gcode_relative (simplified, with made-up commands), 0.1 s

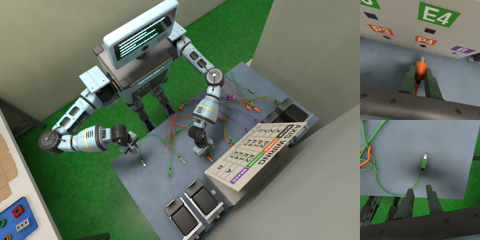R 335 -308 140, 8 2 -100, 26 -97 0, 26. L 629 -4 44, 50 0 -87, 0 -100 0, 19. Base. Camera 805 -272 1198, -37 23 -90, 64 76 -7

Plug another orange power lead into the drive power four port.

T2 G91 G1 X0.0 Y0.0 Z0.0 A0.0 B0.0 C0.0 S0.2
